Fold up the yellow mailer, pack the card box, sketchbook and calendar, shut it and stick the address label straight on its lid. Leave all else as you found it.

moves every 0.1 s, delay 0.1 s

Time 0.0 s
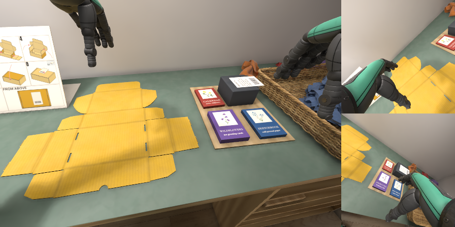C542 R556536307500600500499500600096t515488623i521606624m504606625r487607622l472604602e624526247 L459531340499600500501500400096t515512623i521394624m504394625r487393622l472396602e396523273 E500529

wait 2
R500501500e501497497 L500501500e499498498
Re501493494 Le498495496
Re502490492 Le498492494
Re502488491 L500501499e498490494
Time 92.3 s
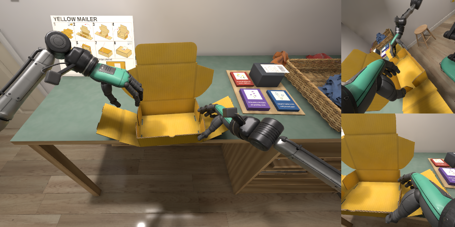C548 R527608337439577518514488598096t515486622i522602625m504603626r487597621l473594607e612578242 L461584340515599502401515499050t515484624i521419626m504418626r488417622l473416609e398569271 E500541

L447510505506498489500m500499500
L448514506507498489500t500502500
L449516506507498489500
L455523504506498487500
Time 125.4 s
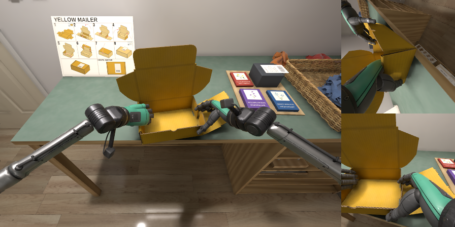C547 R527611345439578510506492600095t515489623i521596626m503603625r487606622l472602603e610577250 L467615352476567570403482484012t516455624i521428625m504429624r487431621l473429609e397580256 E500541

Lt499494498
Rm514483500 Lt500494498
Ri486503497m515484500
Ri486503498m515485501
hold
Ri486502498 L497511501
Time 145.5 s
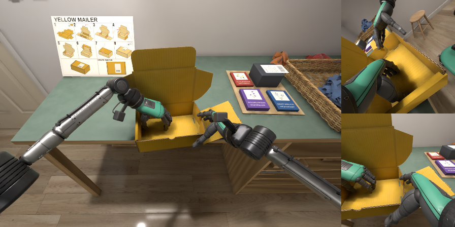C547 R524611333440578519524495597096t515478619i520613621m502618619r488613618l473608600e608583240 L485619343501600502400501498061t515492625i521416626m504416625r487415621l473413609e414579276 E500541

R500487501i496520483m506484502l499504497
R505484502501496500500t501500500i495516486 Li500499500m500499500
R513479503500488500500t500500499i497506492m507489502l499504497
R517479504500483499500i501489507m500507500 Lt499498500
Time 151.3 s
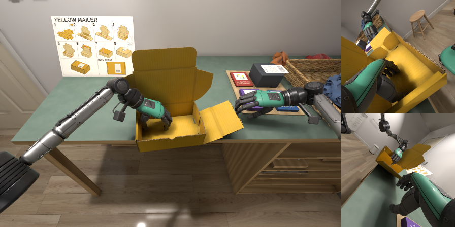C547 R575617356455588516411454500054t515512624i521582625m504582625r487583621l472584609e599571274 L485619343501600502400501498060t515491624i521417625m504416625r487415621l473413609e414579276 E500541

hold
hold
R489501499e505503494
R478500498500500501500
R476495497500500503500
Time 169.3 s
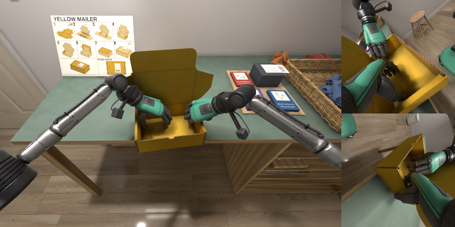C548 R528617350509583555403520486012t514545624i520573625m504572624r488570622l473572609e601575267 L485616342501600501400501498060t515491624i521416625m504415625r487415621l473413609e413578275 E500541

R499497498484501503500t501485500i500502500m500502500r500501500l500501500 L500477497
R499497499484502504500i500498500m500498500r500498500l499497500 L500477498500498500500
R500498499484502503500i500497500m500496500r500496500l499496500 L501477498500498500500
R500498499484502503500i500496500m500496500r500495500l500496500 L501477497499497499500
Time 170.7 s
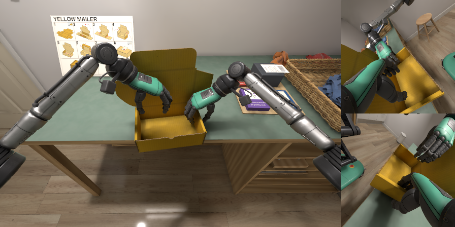C548 R527614346500600499401500487032t515523624i521570625m504570625r488570622l472573609e589572280 L485591339500600501401500490060t515491624i521416625m504416625r487415621l473413609e410571279 E500541

R500500498
hold
hold
hold
Rt500503500i500496500m500496500r500495500l500495500 L489495491500494499500
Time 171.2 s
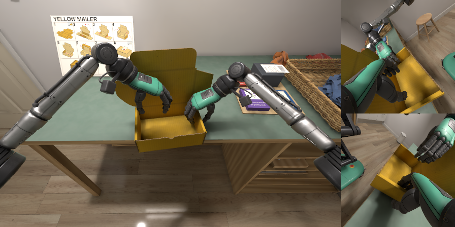C548 R527614346500600499401500487032t515523624i521570625m504570625r488570622l472573609e589572280 L485591339500600501401500490060t515491624i521416625m504416625r487415621l473413609e410571279 E500541

R499500500 L478491482501488498500
R498500499500499500500t500503500i500496500m500496500r500495500l500495500 L472490477501485497500
Rt500503500i500496500m500496500r500495500l500495500 L472491477501485497500
Rt500503500i500496500m500496500r500495500l500495500 L473491478500486498500
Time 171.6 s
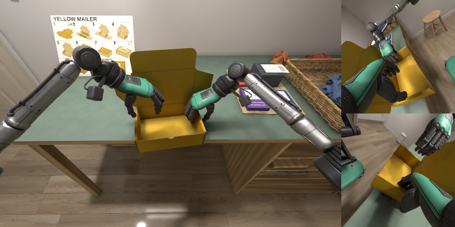C548 R527615346500600499401500487025t515526624i521567625m504566625r488566622l472568609e589572280 L478588333503600503403503475060t515491624i521416625m504416625r487415621l473413609e400572271 E500541

Rt500504500i500496500m500496500r500495500l500495500 L474491479500486498500
R500501500t500504500i500495500m500496500r500495500l500495500 L474491479500486498500
R499501500500499500500t500504500i500495500m500496500r500499500l500495500 L474491479500486498500
Rt500504500i500495500m500496500r500501500l500495500 L474490478500486498500
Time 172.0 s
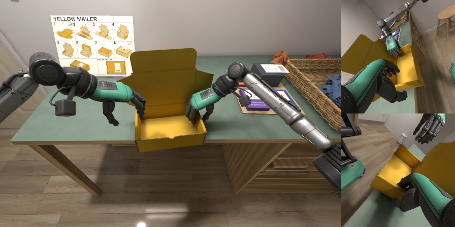C548 R527615346500600499401499486018t515529624i521562625m504562625r488561622l472563609e589572280 L468585325505600505410507457060t515491624i521416625m504416625r487415621l473413609e387567256 E500541

Rt500504500i500495500m500496500l500495500 L476491479500488498500
Rt500504500i500495500m500496500l500495500 L486495487500493499500
Rt500504500i500494500m500496500l500495500
Rt500499500i500500499m500495500l500498500 L500500501
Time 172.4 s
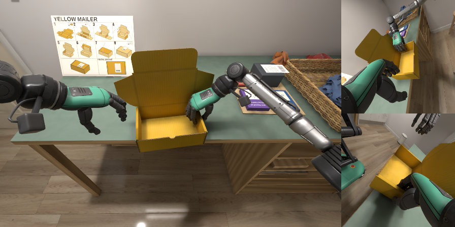C547 R526615346500600499401499485008t515533624i521556626m504557625r488561622l472556609e589572280 L457581316507599507420510440060t515491624i521416625m504416625r487415621l473413609e377556241 E500541

Rt501509497i499495498m500499499r500499499
R501500501t502518494i499492496m500498498r500497499l501499500 L497500501500499500500
R506500504500501500500t502525490i499488495m500497497 L483502502500496499500
R512500507500502500500t502523491m500495497l501498499 L470504504500494499500
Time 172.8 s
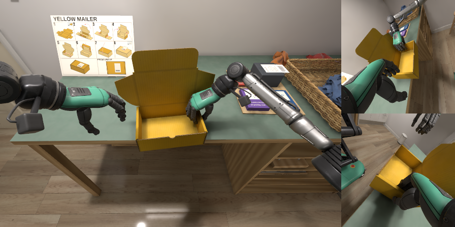C548 R526615346500600499401500485006t515534624i521555625m504555625r488560621l472554609e588572280 L457581316507600507421510440060t515491624i521416625m504416625r487415621l473413609e376555241 E500541

R514500509500502500500r500499500 L468504505501494500500e491473477
R512500508500502500500t502521492i499487495r500499500 L472503505501494500500e499501482
R511500508500502500500l500499500 L472503505500494500500e503522483
R513500508500502500500r500499500 L467503506500493500500e506529482
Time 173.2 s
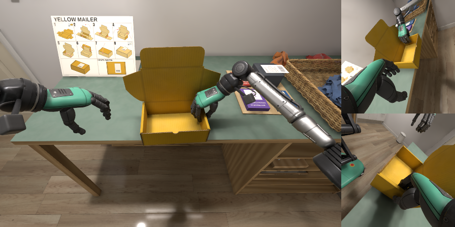C547 R532615349499600499401499488004t516536624i521555625m504555625r488558621l473554609e589571281 L444583319508599508427512433060t515491624i521416625m504416625r487415621l473413609e373547232 E500541

R515500510500502500500 L461504507501491500500e508527482
R516500510500503500500 L458505507501491500500
R516500510500503500500 L458506507500491500500
R517500511500503499500 L458505507500491500500
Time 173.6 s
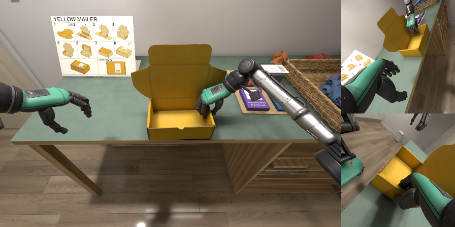C548 R537615353499600499400499491004t516536624i521555626m504556625r488557621l472554609e589570282 L430585321508599510435513425060t515491624i521416625m504416625r487415621l473413609e376559224 E500541

R516500512500503499500 L458505507500491500500
R516501511 L458505508501491500500
R517501511501502500500 L458505507501491500500
R517501511501503500500t501520492r500499500l501498499 L459505507501491500500
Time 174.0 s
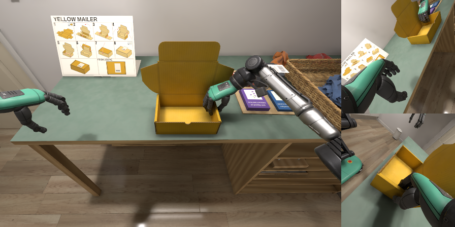C548 R544615358500600498400500495004t516536624i521555626m504556625r488557621l472554609e589568283 L411587323508599512445514417060t515491624i521416625m504416625r487415621l473413609e379565219 E500541

R517501511500503500500 L460504507500491500500e500499498
R511501507 L473502505500494500500
R504501503
L499500501
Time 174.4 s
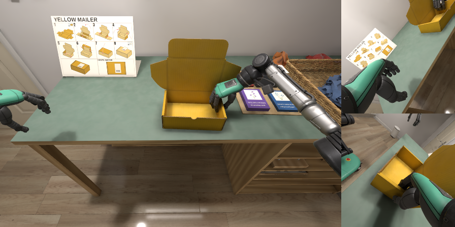C547 R551615362499600499400499498004t516536624i521555626m504555624r488556621l473554609e588565285 L393589326507599513457515411060t515491624i521416625m504416625r487415621l473413609e380566219 E500541

hold
Rt500517493i499488495m500496498r500499500l500499500
Rt500507498i500495499m500498500
Rt500499500i500501500m500501500r500501500l500501500
R500500500t500499500r500502500
Rt500499500i500502500m500502500r500503500l500502500
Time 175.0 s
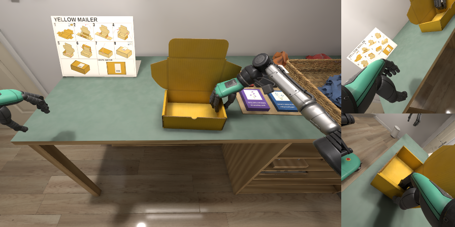C547 R551615363500600499400500498007t516535624i521557626m504556625r488556621l472554609e588565285 L393589327507599514457515411060t515491624i521416625m504416625r487415621l473413609e380566219 E500541

Rt500498500i500502500m500503500r500503500l500503500
R500500500t500496500i500505500m500505500r500505500l500505500
Rt500490500i500511499m500510500r500509500l499513500
Rt499486500i500515499m500513500r500513501l500514501
Rt499483500i500517499m500514500r500516501l500517501
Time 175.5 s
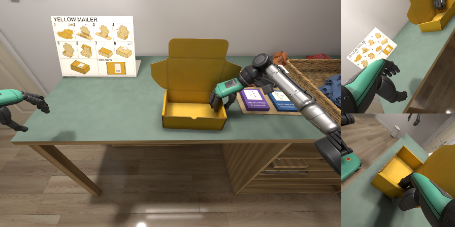C547 R551615362500600499400500498014t516532624i521561626m504561625r488561621l472558609e588565285 L393589327507599514457515411060t515491624i521416625m504416625r487415621l473413609e380565219 E500541

Rt500483500i500517500m500515500r500518500l500517500
Rt500489500m500513500r500512500l501513499
Rr500507500l501508499
Rl500505499
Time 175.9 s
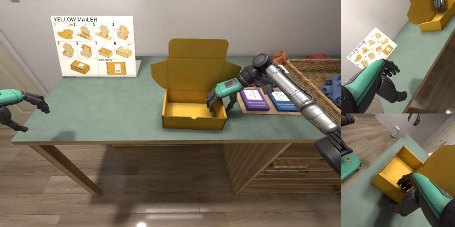C547 R551615362500600499400500498056t515511624i521583625m504581625r488583622l472582610e588565285 L393589327507599514457515411060t515491624i521416625m504416625r487415621l473413609e380565219 E500541

hold
hold
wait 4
R501498500
R500483500500500499500
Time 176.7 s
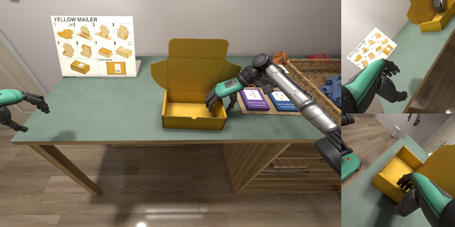C547 R551615362500600499400500498060t515509624i521585625m504584625r488585622l472587609e588565285 L393589327507599514457515411060t515491624i521416625m504416625r487415621l473413609e380565219 E500541

R500465500500501497500
R503455497500502497500
R508455492500504498500
R517461486500508499500
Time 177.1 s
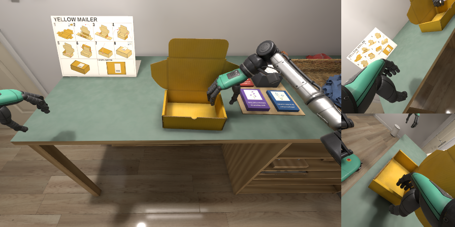C547 R552603362503600499400503500060t515509624i521585625m504584625r488585622l472587609e590562285 L393589327507599514457515411060t515491624i521416625m504416625r487415621l473413609e380565219 E500541

R525469479500513500500e535495476
R529475476500515502500
R529479475500516503500
R525483478499517503500
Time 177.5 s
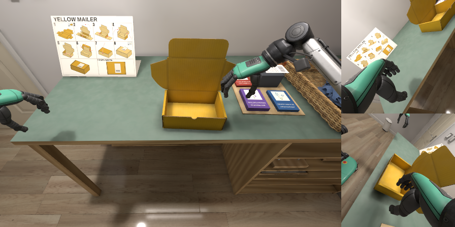C548 R560590356503600500401503514060t515509624i521585625m504584625r488585622l472587609e604560276 L393589327507599514457515411060t515491624i521416625m504416625r487415621l473413609e380566219 E500541

R520486483500517503500
R514489487501516503500
R511491490501516503500
R509492492500516503500
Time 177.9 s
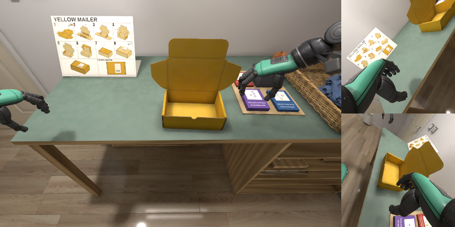C547 R570582347498600501409498541060t515509624i521585625m504584625r488585622l472587609e615558263 L393589327507599514457515411060t515491624i521416625m504416625r487415621l473413609e380566219 E500541

R507492494501516503500
R506493495502516502500
R506494495501516502500
R504496496501511502500
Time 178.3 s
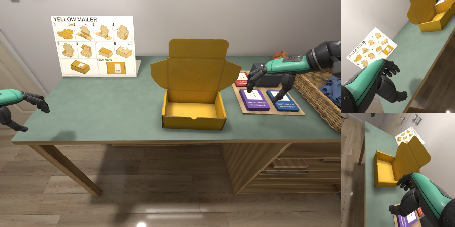C547 R573579344495600504422494562060t515509624i521585625m504584625r488585622l472587609e621554253 L393589327507599514457515411060t515491624i521416625m504416625r487415621l473413609e380566219 E500541

hold
hold
hold
B501498500
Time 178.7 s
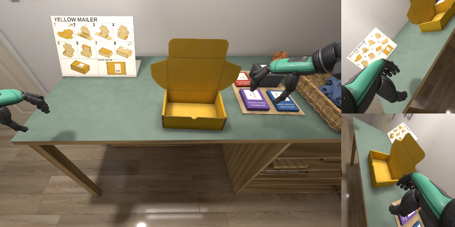C547 R575578343494600505429492570060t515509624i521585625m504584625r488585622l472587609e623552249 L393589327507599514457515411060t515491624i521416625m504416625r487415621l473413609e380565219 E500541

R500499500 B506491502
B512481504
B519470506
B526461508
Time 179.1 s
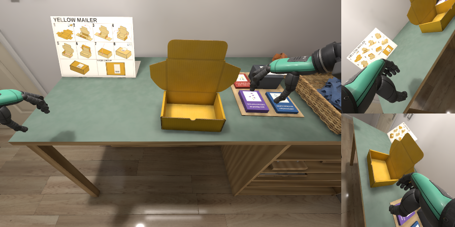C547 R575577344494600506428492569060t515509624i521585625m504584625r488585622l472587609e625552250 L393590327508599514457516411060t515491624i521416625m504416625r487415621l473413609e381566220 E500541

B531454510
B533449510
B534448511
B533449511
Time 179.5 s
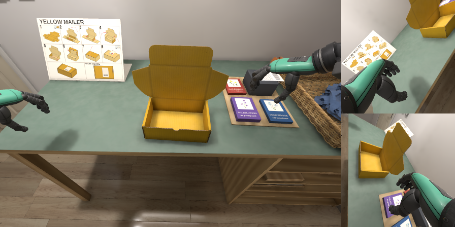C548 R575578344494600505428492569060t515509624i521585625m504584625r488585622l472587609e623552249 L393589327507599514457515411060t515491624i521416625m504416625r487415621l473413609e380566219 E500541

B530453510
B526460508
B521469506
B514479504
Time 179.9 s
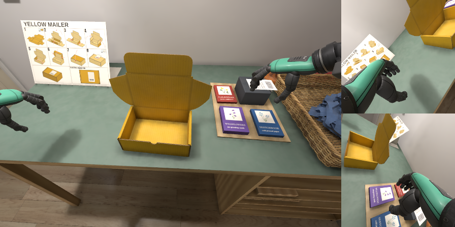C548 R574578343493600505429492569060t515509624i521585625m504584625r488585622l472587609e622552249 L393589326507599514457515411060t515491624i521416625m504416625r487415621l473413609e379565218 E500541

B506490502
hold
hold
hold
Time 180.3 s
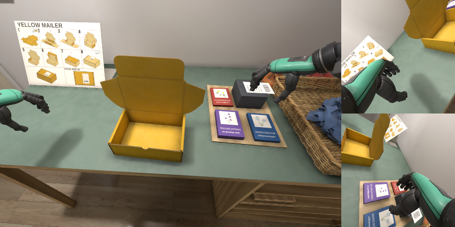C548 R574578343493600505428492569060t515509624i521585625m504584625r488585622l472587609e622552249 L393589326507599513457515411060t515491624i521416625m504416625r487415621l473413609e379565218 E500541

hold
hold
R500500500
hold
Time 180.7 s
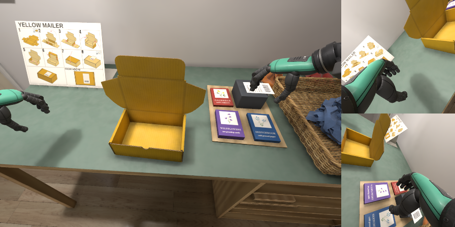C548 R574578343494600505428492569060t515509624i521585625m504584625r488585622l472587609e623552249 L393589327507599514457515411060t515491624i521416625m504416625r487415621l473413609e379565218 E500541

hold
hold
hold
Rt500496500i500506499m500502500r500501500
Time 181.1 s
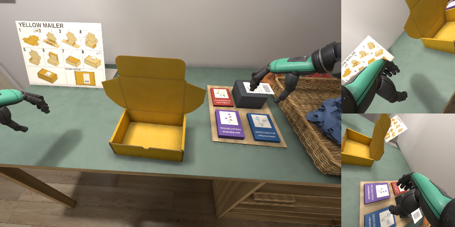C547 R574578344494600505428492569060t515509624i521585625m504584625r488585622l472587609e623552250 L393589327507599514457515411060t515491624i521416625m504416625r487415621l473413609e380566219 E500541

Rt500482499i500521495m500514498r500508499l500503500
Rt498468493i500534489m500529494r500517497l499512496
Rt500463485i499534486m500537487r500536488l498523488
Rt500473485m500532485r500537485l498530479
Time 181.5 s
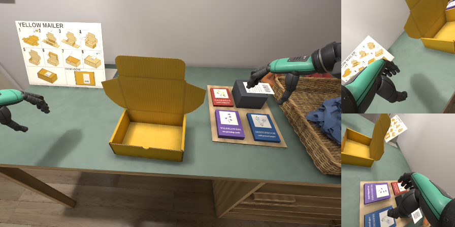C547 R574578344494600505428492569081t515499624i521598623m504592624r488589621l472589609e623552249 L393589327507599514457515411060t515491624i521416625m504416625r487415621l473413609e380565219 E500541

Rt501485488i500513491r500526487l499523482
Rt501494494r500511493l500511490
Rt500497497r500504497l500505495
R499500500500499500500t500502502i500498502m500498502r500498502l500501500
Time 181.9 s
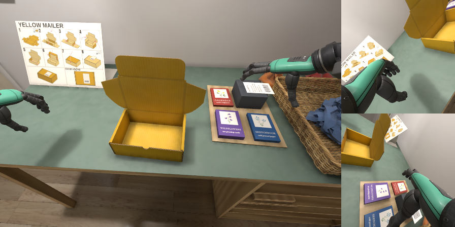C547 R574578344494600505428492569096t515465607i521629608m504630608r488629606l470621588e623552249 L393589327507599514457515411060t515491624i521416625m504416625r487415621l473413609e380565219 E500541

R493506502500492499500t500510508i500492507m500492507r500492507l501495505
R487512504499484498500t500512510i500489510m500488510r500488510l502490510
R483515505499480497500t500511508i500488509m500488509r500489509
R482515505499478497500t500507504i500494504m500495504r500494504l501497503
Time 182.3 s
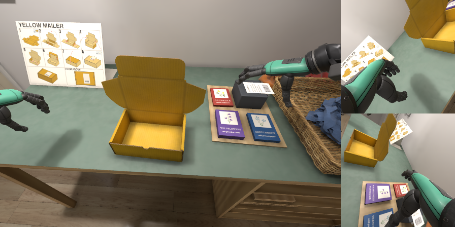C547 R572580344494600504423493563096t515469612i521625612m504625613r488625610l471619590e620555254 L393589327507599514457515411060t515491624i521416625m504416625r487415621l473413609e380566219 E500541

R483516505500478498500t500503502m501500500r500496502l500498502
R483517505500479498500t500499499i500496502m500499500
R483522504499480497500t500492495i500499501m500498501
R483528504499480497500t500498498i500498501m500497502
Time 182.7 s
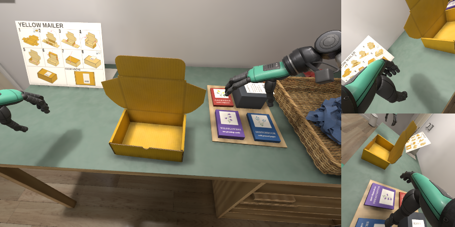C547 R564588346497600501405497531096t515478618i521616618m504618618r488615617l472613596e613561264 L393589327507599514457515411060t515491624i521416625m504416625r487415621l473413609e380565219 E500541

R488536504500486498500t500504502i500501500m500501500
R494540502500494499500t500512505i500495502m500498500
R499529500t501500500i500500501m500499501
Rt500499500
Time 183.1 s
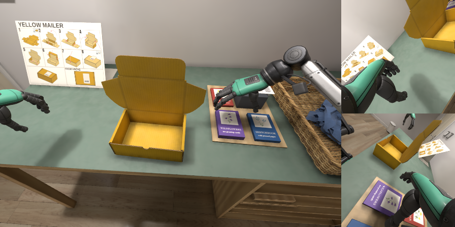C548 R559600347500600500401500511096t515477617i521615619m504616619r488615617l472612596e606566269 L393589327507599514457515411060t515491624i521416625m504416625r487415621l473413609e380565219 E500541

Rt500504502i500497501m500499501
Rt500501500i500500499m500500501
Ri500501499m500501500
Rm500501500
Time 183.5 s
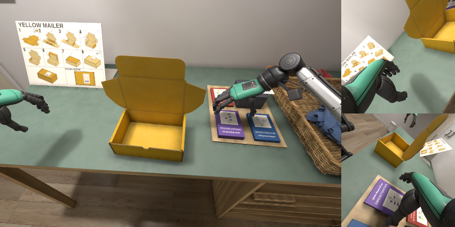C547 R559605347500600500401500511096t515482620i521611621m504615621r488615617l472612596e606567269 L393589327507599514457515411060t515491624i521416625m504416625r487415621l473413609e380565219 E500541

hold
R500499500t500499500m500499500
hold
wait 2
R500513500500499500500
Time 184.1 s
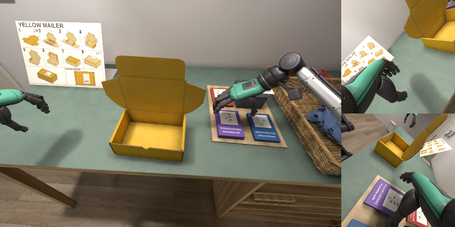C547 R559605347500600500401500511096t515479618i521614619m504615621r488615617l472612596e606567269 L393589327507599514457515411060t515491624i521416625m504416625r487415621l473413609e380565219 E500541

R499526500
R499528500
R500524500
R500520500
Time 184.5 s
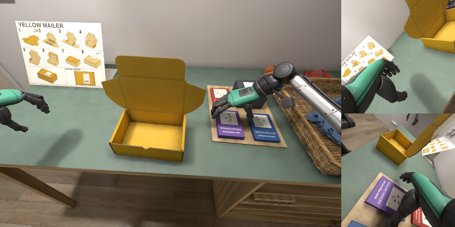C547 R558614347500600500401500510096t515479618i521614619m504615621r488615617l472612596e604570268 L393589327507599514457515411060t515491624i521416625m504416625r487415621l473413609e380565219 E500541

R500516500
R500509500
hold
hold
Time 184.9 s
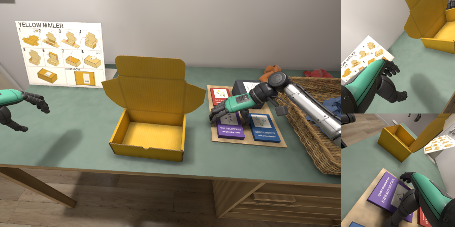C547 R558621347500600500401500510096t515479618i521614619m504615621r488615617l472612596e603572268 L393589327507599514457515411060t515491624i521416625m504416625r487415621l473413609e380565219 E500541

hold
Rt500505503i500494504m500494504r500495503l500495503
Rt500510506i500489506m500488505r500489505l500491507
Rt500512506i500486506m500487504r500488504l500490506
Rt500511504i500486503m500488501r500489502l500491506
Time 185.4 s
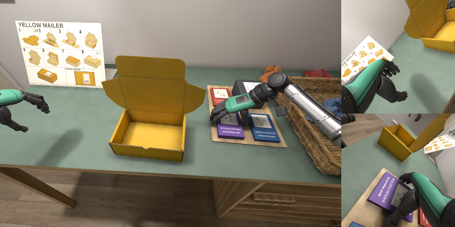C547 R558621347500600500401500510096t515483621i521610622m504609624r488610619l472608600e603572268 L393589327507599514457515411060t515491624i521416625m504416625r487415621l473413609e380565219 E500541

Rt500511502i500490501m500489500r500490501
Rt500501500i500499500m500501500r500495500l500496502
Rt500508502i500499501m500501500
Rt500515503i500495502m500500501
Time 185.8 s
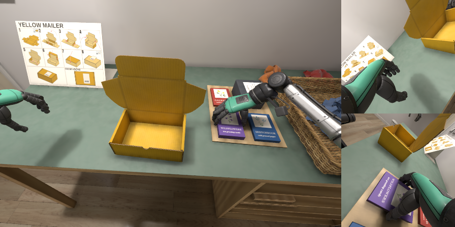C547 R558621347500600500401500510093t515490624i521599625m504598625r488599622l472599605e603572268 L393589327507599514457515411060t515491624i521416625m504416625r487415621l473413609e380565219 E500541

Rt500517503i500492502m500497500r500497501
Rt499519503i500488501m500493500l500499501
Rt499517503i500487501l500497502
hold
